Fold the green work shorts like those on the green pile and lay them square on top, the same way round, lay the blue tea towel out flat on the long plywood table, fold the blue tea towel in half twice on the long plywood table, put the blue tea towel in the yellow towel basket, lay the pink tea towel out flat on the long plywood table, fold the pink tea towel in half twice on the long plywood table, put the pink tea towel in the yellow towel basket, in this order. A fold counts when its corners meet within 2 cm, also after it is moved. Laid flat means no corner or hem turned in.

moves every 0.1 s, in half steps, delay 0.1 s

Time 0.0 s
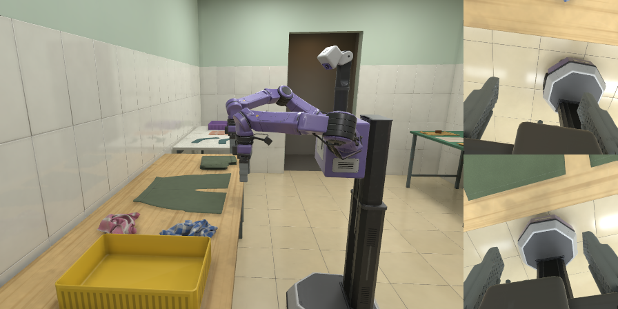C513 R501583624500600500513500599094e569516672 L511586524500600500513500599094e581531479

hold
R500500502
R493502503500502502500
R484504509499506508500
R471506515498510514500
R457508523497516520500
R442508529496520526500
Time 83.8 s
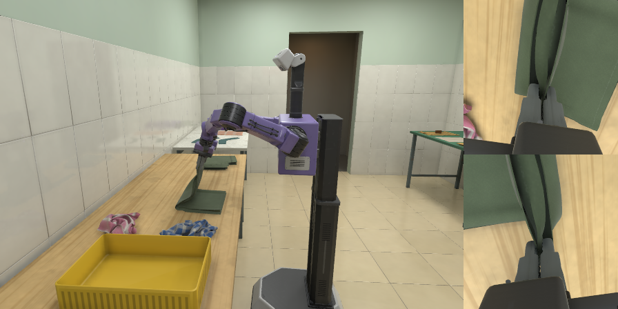C513 R460605650469595496405470507007e524555721 L457605615470595509595530493006e499528534

R588568493500500514500 L590568493502500514500e504494501
R587574492500500512500 L590574493502500514500e498504510
R585578492502500513500 L587578492500500512500e491510519
R578576493502500513500 L582576494500500512500e485516528
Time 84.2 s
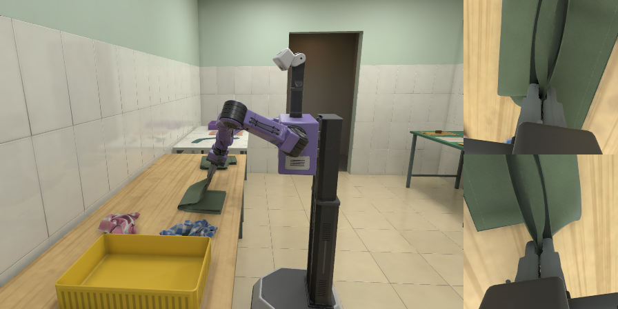C513 R473616649462592496408462508007e529559727 L471616614463592510592538493006e500526534

R576576495500500510500 L578576493500502510500e482518535
R572572494500500510500 L574574494500502510500e481522541
R568570495501500508500 L570570496503500509500e480526543
R560564494501498506500 L562564496501500506500e480530543
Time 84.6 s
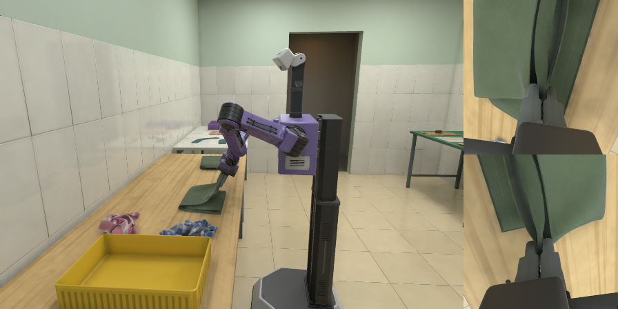C513 R486629648456590497411456507007e533567730 L484629613457590510590544493006e497530541

R549556496501500506500 L551554497501500506500
R537542496 L537542496
R525528498 L527528498
R516516499 L514516498502500502500
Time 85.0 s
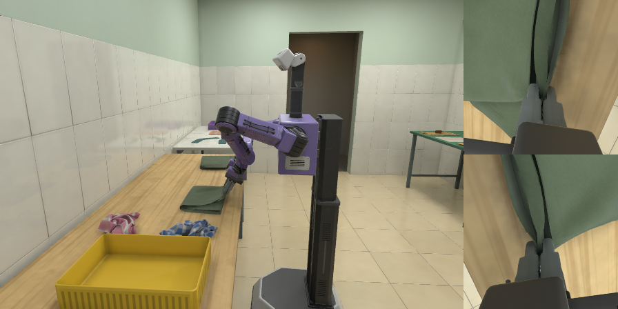C513 R492636648453588497412454507007e534570730 L491636612455588510588546493006e495533545

hold
hold
hold
R500500500
hold
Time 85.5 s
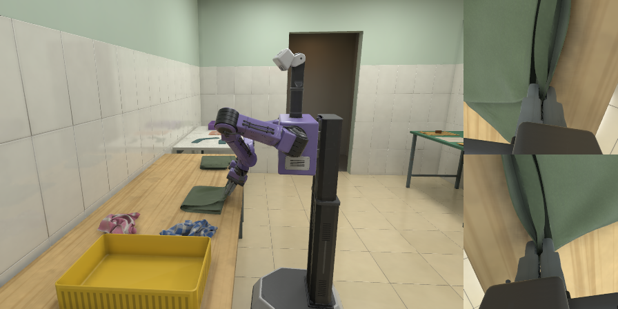C513 R493638648453588497412453507007e534572730 L492638612454588511588547493006e494535547

hold
R500500500500500502500
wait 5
R508506499 L508506499
R516514499500500502500 L516514499500500502500
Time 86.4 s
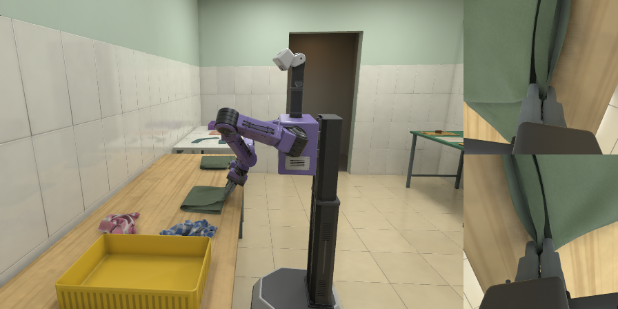C513 R493638648452588497412453507007e534572730 L492638612454588511588547493006e494535547

R527524498 L525524498
R533528498501498504500 L529528499499500504500
R533530498501498504500e510526502 L529528499499500504500
R531526497 L527526498499500504500
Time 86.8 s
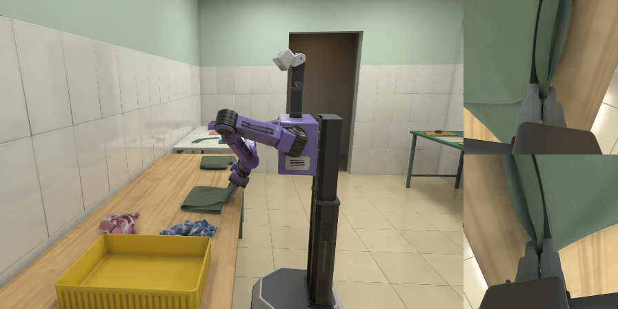C513 R496640647452587497413452507007e535573730 L495640612453588511588548493006e493537549

R525522498499500504500 L521522497
R516516499 L516516499500500502500
R510510500 L510510500500500502500
hold
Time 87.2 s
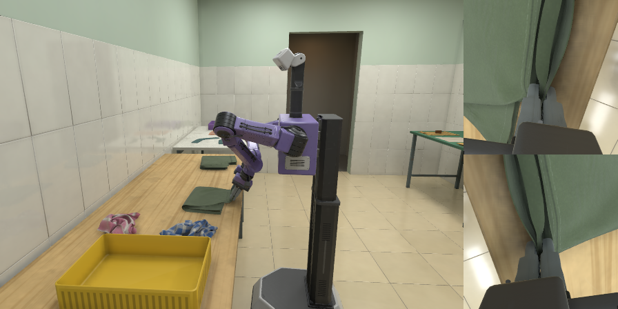C513 R500644647450586496414450506007e536577730 L499644612451587510587549493006e492540554

hold
hold
hold
R500500500500500500497
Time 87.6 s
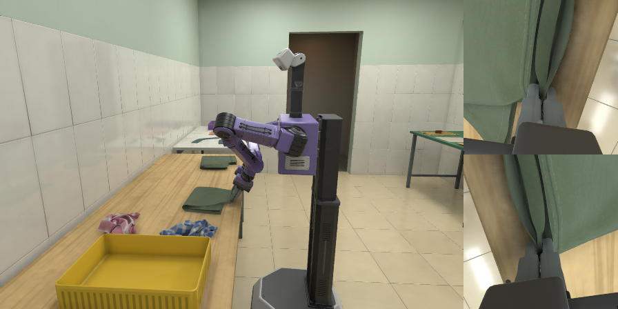C513 R501645647449586496414450507007e537577730 L499645612451586510586550493006e492540555

R502500500500500500505
R502500500500500500510 L502500498500500500504
R504500501500500500504
R504500499502500500503 L504500499502500500508
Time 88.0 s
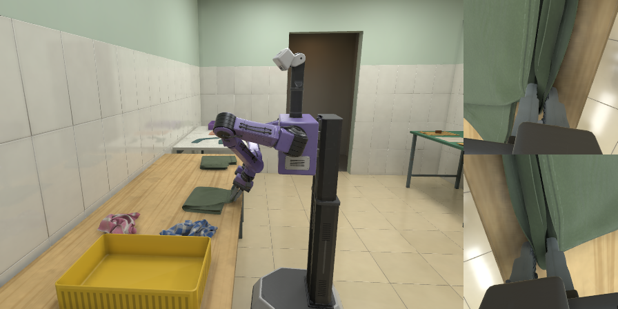C513 R501645647449586496414450507012e537577730 L499645612451586510586550493011e492540555

R506498499 L506498499
R508498499500502500508 L508498499502500500508
R511496498 L509498497
R513496498500502498503 L511496498500500500503
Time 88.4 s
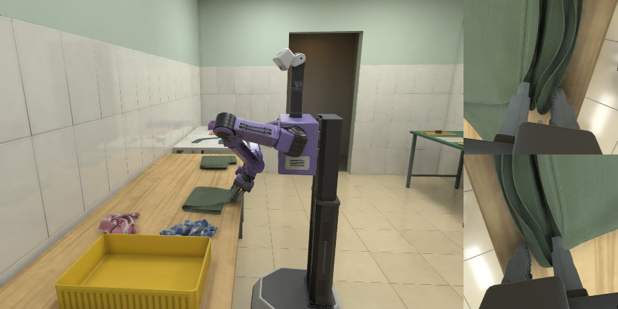C513 R502645647449586497414450507027e536577730 L500645611451586511586550493026e492540554

R514494498501500496500 L514494498500500498500
R516492499501500494500 L516492499499500494500
R518486499499500492500 L518488499499500492500e502494488
R521482497499500492506 L520482499499500492506
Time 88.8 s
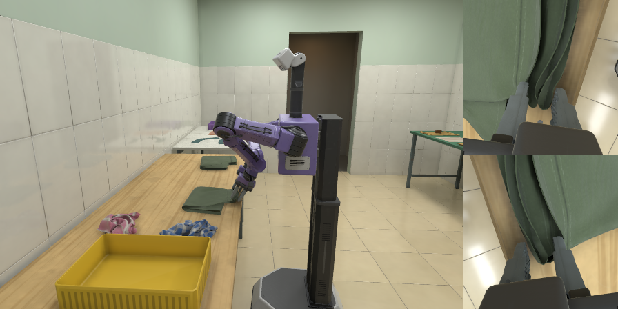C513 R504644647451587497413451507030e536577730 L502644611452587511587549493029e492540555

R518478499500500490500 L519478497500500490500
R514472498500500488512 L514472498498500487512
R508466499499500480500 L508468499497500479500
R500460500498500473511 L500460500497500473512
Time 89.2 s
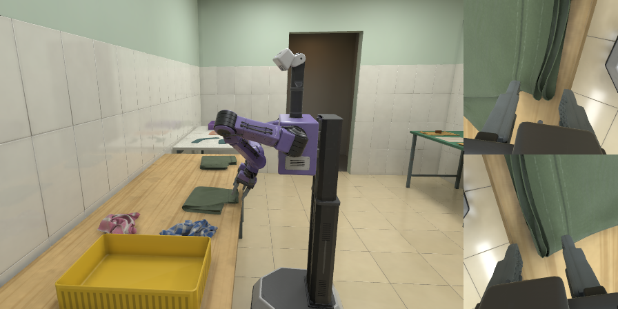C513 R507640647456590497410456507048e536575730 L505640611457590510590544493047e493538552

R492452501497500469500e495462505 L492452501497500469500
R484444501497500469512e495460505 L482442501499500467511
R478436500498500467500e490456500 L475434504499500467500
R474432500497500469504e487454496 L471432503499500469505
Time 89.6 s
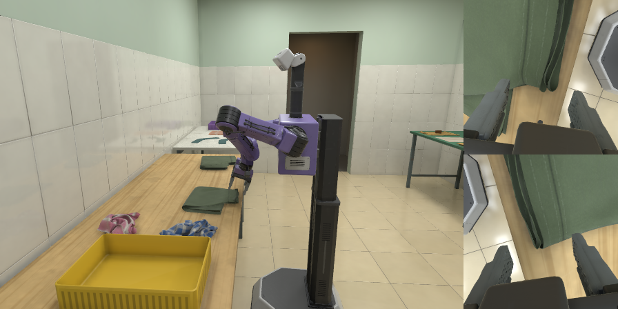C513 R506633647471596496405471507071e535570731 L503633611472596509596529493070e495532543

R476438500497500473500e487460492 L471440503498500473500
R480452499497500481500 L477452502499500482500
R488470500 L486470502500500488500
R494484501499500494500
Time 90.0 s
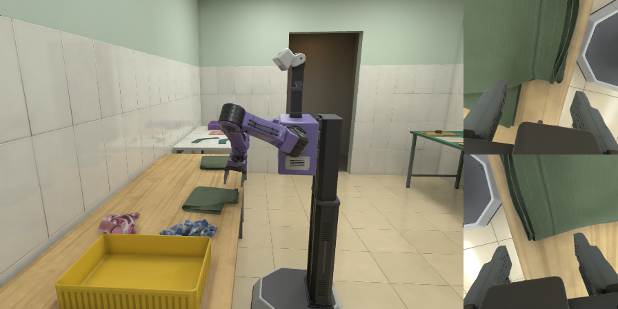C513 R502624647484599495402484508075e533563731 L499624611485599508599516493075e499529534

hold
hold
hold
hold
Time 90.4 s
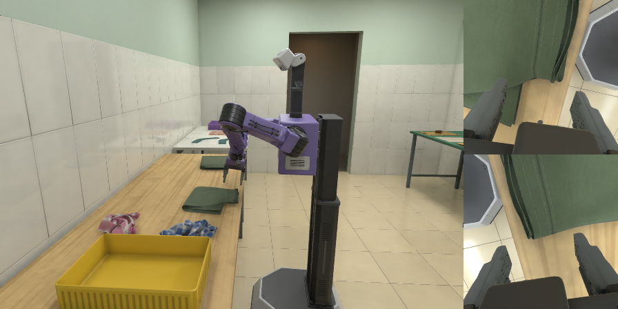C513 R502623647486599494401486508075e533562730 L499623611487599508599514493075e499529533

R489500496 L487500492498500500500
R473500493500500498495 L473500481498500498495
R445500487503500492500 L444500462495500493500
R420500480504500489496e453500455 L420500446494500489496e509526447
R400498479506500487500e445500442 L397500438492500486500e507532448
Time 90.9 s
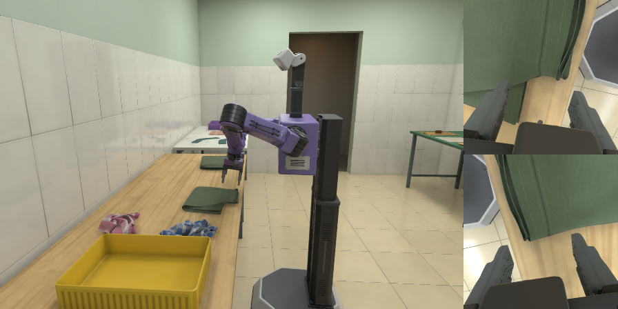C513 R498623646487599495401487508070e531562729 L495623609488599507599513492070e500529531

R390498479507502485496e444502436 L387502438492500486495e505530460
R387498485507502485500e447500432 L383500448490500486500e497528483
R388500491505502485500e449502430 L385502462490500486500e486528508
R391504498503500484500e455504431 L388504479493500485500
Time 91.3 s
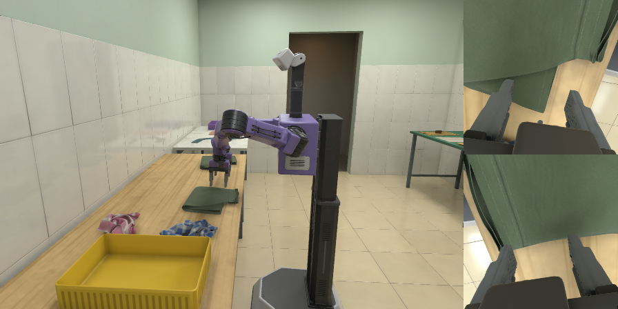C513 R482623643495600499400495508062e522562719 L479623600495600503600505492061e500534524

R392512502501500484496e459514430 L390512491495500483497
R394524504499500482500 L391524500497500481500
R397536507499500482500 L391536506497500481500
R403546508499500482500 L395546508499500482500
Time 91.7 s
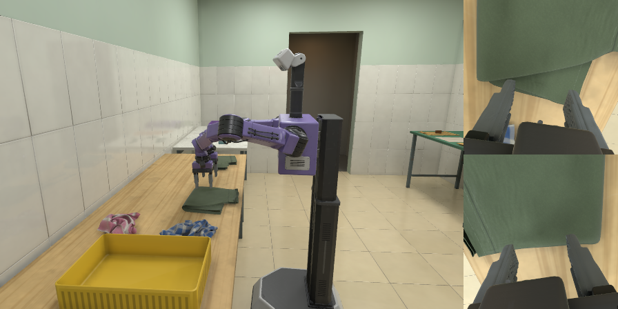C513 R465624643505600500400505508058e515563708 L461624598505600499600495492058e496539529

R411550509499500484500 L403550510499500484500
R430546508498500487500 L423544509500500488500
R450536508499500492497 L446534507499500492497
R473522505501500496497 L469520505501500496500
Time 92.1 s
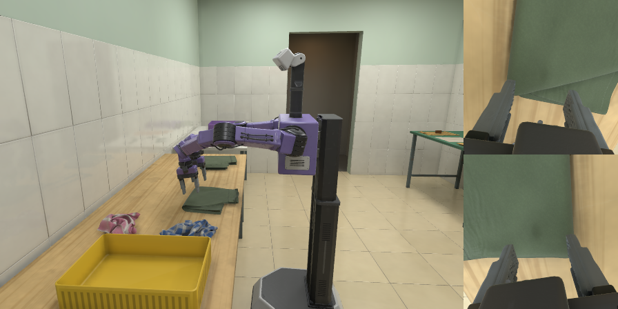C513 R451631644515599499402515508058e510567694 L446631599515599498599485492058e491548541

hold
hold
hold
hold
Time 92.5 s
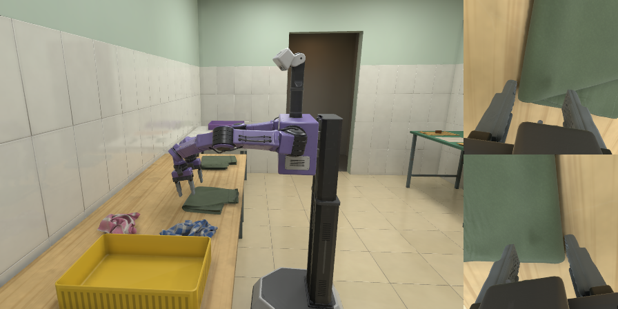C513 R448634645517598499402517508055e509568689 L442634599517599499598483492055e490552546

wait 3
R500502500 L500502500
R500506500e504514501 L500506500
R500512500e502514498 L500512500
R498514500 L502514500
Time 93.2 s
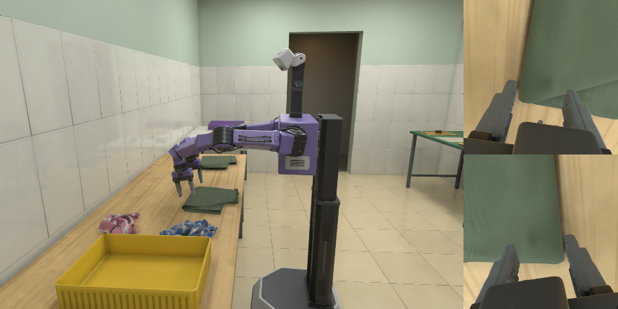C513 R448634645517599499402517508055e509569689 L442634599517599499598483492055e490552546

R498516502 L502516500
R498516500498500500500 L502516500
R500516502 L502516500
R500516502 L500516500e498516502
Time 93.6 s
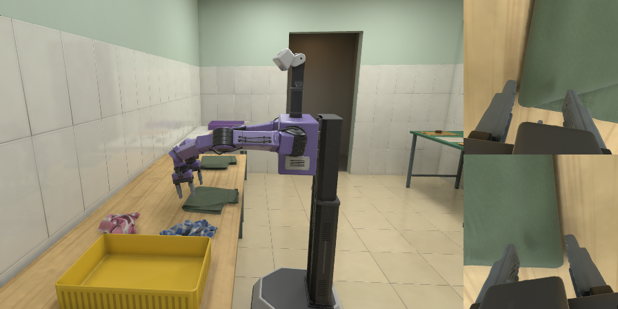C513 R447637645517598499402517508055e509571688 L442637599517599499598483492055e490553546

R500516502 L500516500
R500516500 L500516500
R500516498 L500516498
R500516498 L502516500
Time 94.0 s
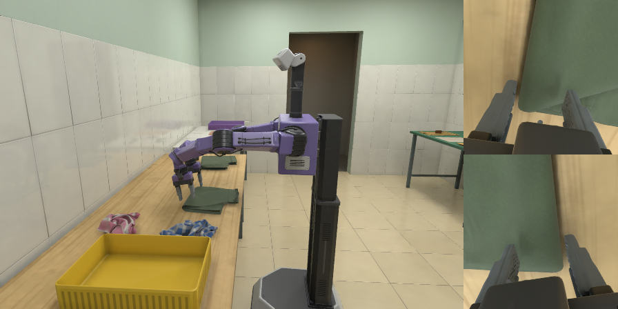C513 R447639645517598498402517508055e510572687 L442639599517599499598483492055e490555546

R500516500 L502514500
R500516500 L500514500
R500514500 L500516500
R500514500 L500516500
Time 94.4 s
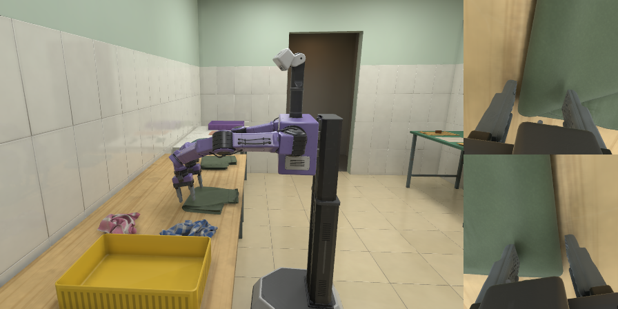C513 R447642645517598498402517508055e510573687 L442642599517599499598483492055e490556547

R500514500 L500516500
R500516500 L500516500
R500516500 L500514500
R500514500 L500514500
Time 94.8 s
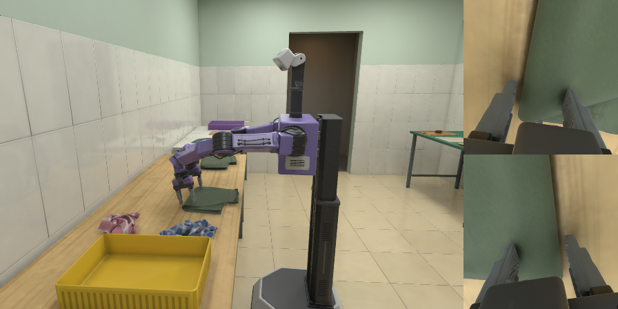C513 R447644645517598498402517508055e510574686 L442644599517599499598483492055e490558547

R500512500 L500512500
R500512500 L500512500
R500512500 L500510500
R500512500 L500512500
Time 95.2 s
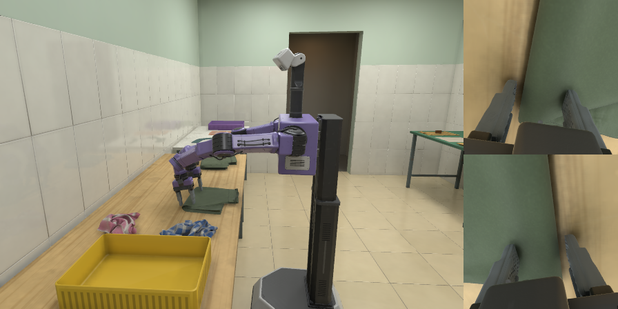C513 R447646645517598498402517508055e510575685 L442646599517599499598483492055e490559548

R500510500 L500512500
R500510500 L502512500
R500510500 L502510500
R502510500 L500510500
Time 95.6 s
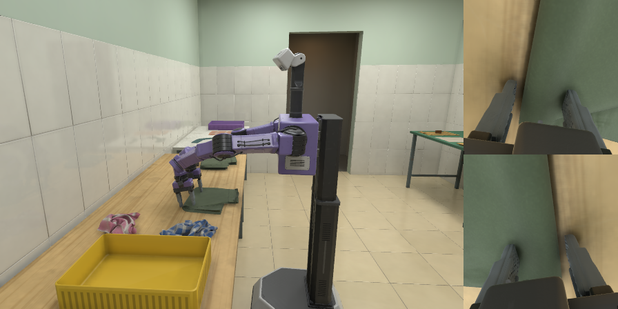C513 R447648645517598498402517508055e510575684 L442648599517599499598483492055e490560548

R500500500 L500500500
hold
hold
hold
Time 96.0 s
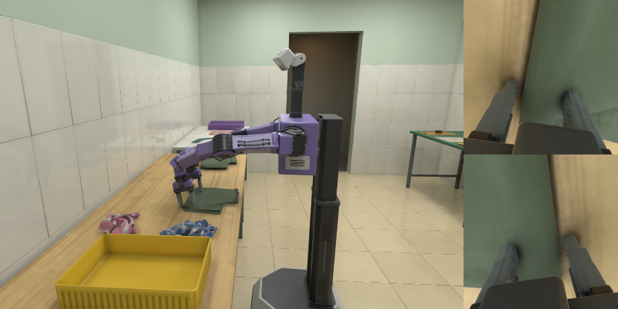C513 R447648645517599498402517508055e510575684 L442648599517599499598483492055e490560548

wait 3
R502500500
R502502500 L502502500
L502504498
R502504500500500500495 L502506498500500498495
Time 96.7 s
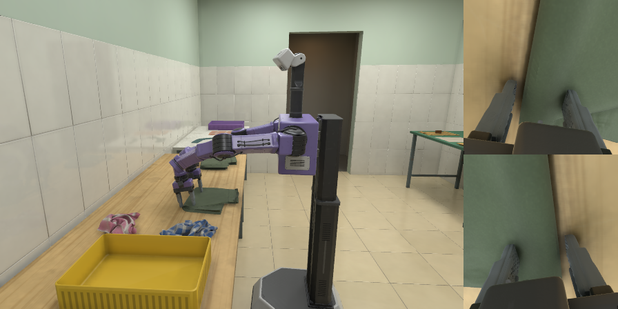C513 R447648645517598498402517508055e510575685 L442648599517599499598483492056e490560548

L504506499
R506502499500500500495 L506504499500500498494
R506502499 L508504499
R508502499500500500492 L508504499498500500493
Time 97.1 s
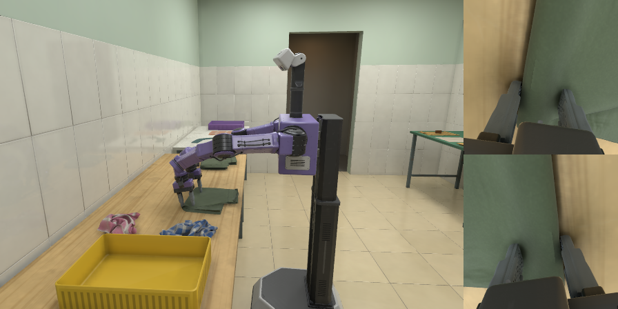C513 R448648645517598498402517508046e510575685 L443648599517599499598483492045e490560548

R508502499 L510504500
R508502499500500500494 L508502499500498500494
R508504499 L510502500
R508504499500500500494 L509504497500500500494
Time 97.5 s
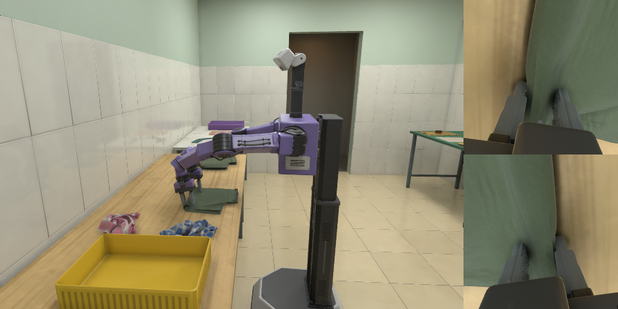C513 R449648645517598498402517508033e510575687 L444648599517598499598483492033e490559547

R510502500 L510504500500500500500
R510502500500500500493 L510504500500500500492
R510502500 L510504500
R510504500500500500492 L511504498500500500493
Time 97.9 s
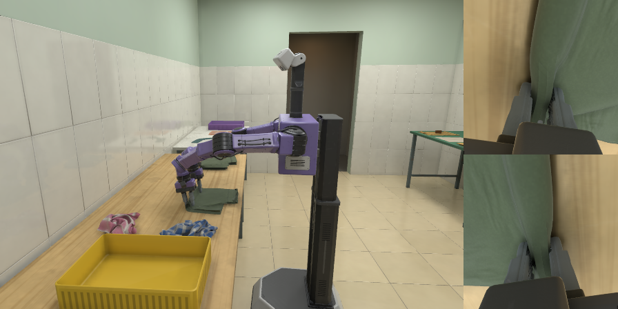C513 R451648644517599498402517508023e510575689 L446648599517599499598483493022e490558546

R510504500 L511504498
R510504502500500500492 L511506498498500500491
R508504501 L509504497498500500491
R506504501502500498493
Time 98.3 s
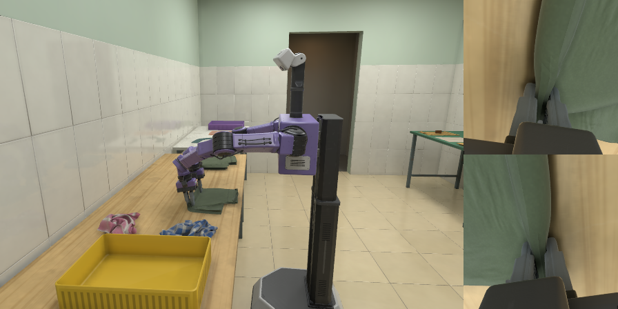C513 R452647644517599498402517508014e511574690 L447647599517599499598483492013e490558545

L505506497
L505506497500500498500
L503506496500500498490
L502506498
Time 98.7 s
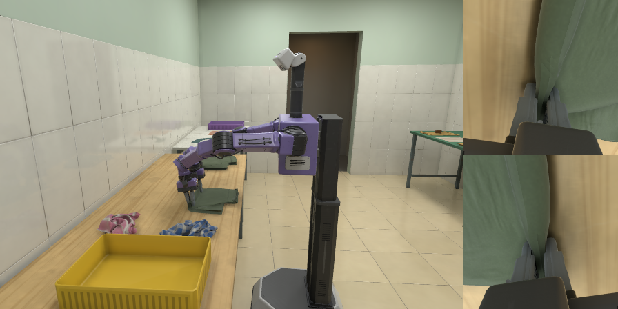C513 R452647644517599498402517508013e511574691 L447647599517599499598483492012e490557545

L502508498498500500495
L500506498498500500494
L500506498498500500494
hold
hold
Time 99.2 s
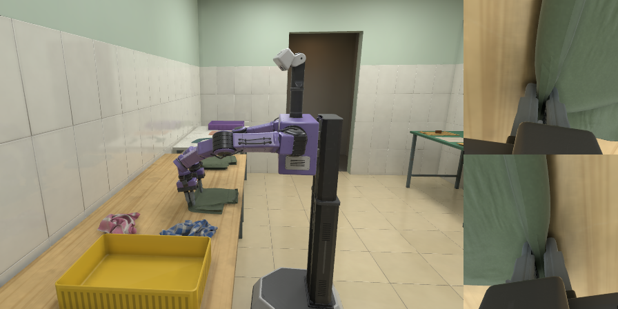C513 R452647644517599499402517508013e511574690 L447647599517599498598483492012e490557545

R500504502
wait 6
R502500502 L503502496500500500500
R502494502500498502500 L503496496
R504484503 L505486497502500502500
R508472501501500504500 L507474497
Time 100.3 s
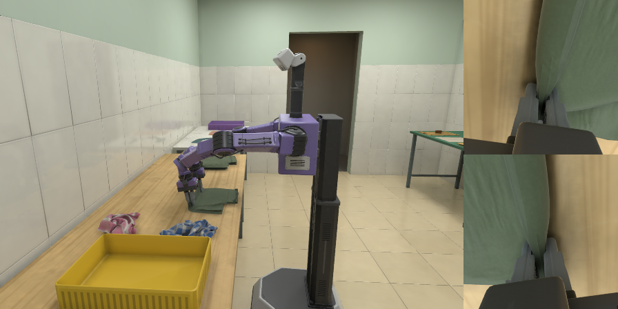C513 R452646644517599498402517507013e511574692 L448646599517599499598483492011e490556544

R510462502501500504500 L509462495501500504500
R514454502501500504500 L513454496501500506500
R518450501501500506500 L517448495
R520444501501500506500e506472536 L521444495499500506500
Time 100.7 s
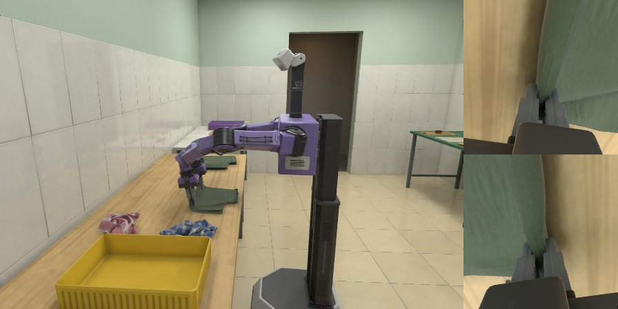C513 R454641644514599499401514508012e511571695 L449641599514599500599486492010e491552542

R526440500501500506500e508468538 L525438496499500506500
R528436501501500506500e508468536 L527436497499500508500
R527442498501500506500e509468532 L525442496
R522452500e510478526 L521454497499500504500
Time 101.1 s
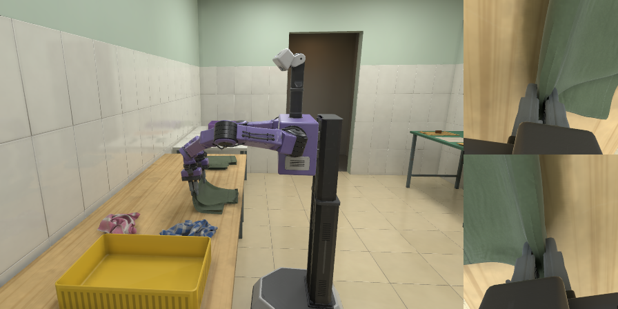C513 R458632644510599499401510508012e512566701 L453632598511599499599489492010e493545537

R514470500e506484515 L515470496500500502500e507486483
Le504494489
hold
hold
